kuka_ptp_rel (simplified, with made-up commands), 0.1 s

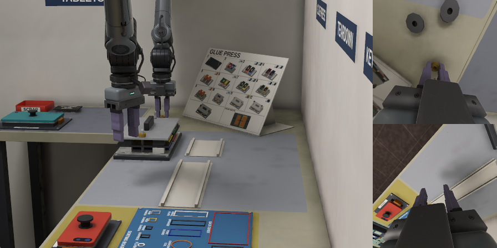R joints 29 71 -120 125 0 -51 -49, 48 -301 142, 0 0 -100, 52 85 0, 43. L joints -6 66 -83 98 0 -32 -3, 33 378 28, 0 0 -100, -100 1 0, 20. Torso joints 765. Base. Camera 380 -1779 556, -12 96 -25, 99 12 -1

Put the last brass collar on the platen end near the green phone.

L: PTP_REL {A1 -0.13, A2 0.98, A3 0.15, A4 3.73, A5 -0.06, A6 -2.75, A7 0.08}
L: GRIP(0.2)
